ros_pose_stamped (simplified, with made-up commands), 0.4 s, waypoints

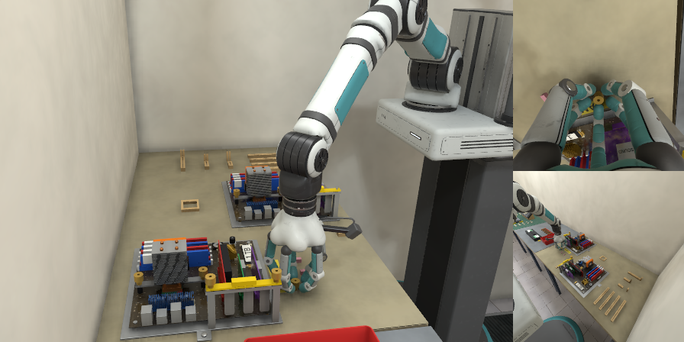R 553 438 822, 0 0 -100, 97 24 0, 25, tips 0 -21 146, 20 -6 147, 12 16 147, -12 16 146, -20 -7 147. Base. Camera 760 1122 1332, -17 -91 -38, -98 18 1
pose: {position: {x: 0.5531, y: 0.4384, z: 0.8216}, orientation: {x: -0.616, y: -0.788, z: 0.000, w: 0.001}}
gripper: {position: 0.0249}
thumb: {thumb_x: 0.0000, thumb_y: -0.0207, thumb_z: 0.1463}
index: {index_x: 0.0195, index_y: -0.0064, index_z: 0.1467}
middle: {middle_x: 0.0122, middle_y: 0.0165, middle_z: 0.1467}
ring: {ring_x: -0.0116, ring_y: 0.0164, ring_z: 0.1462}
little: {little_x: -0.0196, little_y: -0.0067, little_z: 0.1465}
base: {forward: 0.0000, left: 0.0000, turn_left: 0.000}

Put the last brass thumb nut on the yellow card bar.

pose: {position: {x: 0.5534, y: 0.4387, z: 0.8222}, orientation: {x: -0.616, y: -0.788, z: 0.000, w: 0.000}}
gripper: {position: 0.0154}
thumb: {thumb_x: 0.0000, thumb_y: -0.0154, thumb_z: 0.1464}
index: {index_x: 0.0130, index_y: -0.0040, index_z: 0.1469}
middle: {middle_x: 0.0092, middle_y: 0.0124, middle_z: 0.1467}
ring: {ring_x: -0.0096, ring_y: 0.0134, ring_z: 0.1462}
little: {little_x: -0.0146, little_y: -0.0047, little_z: 0.1465}
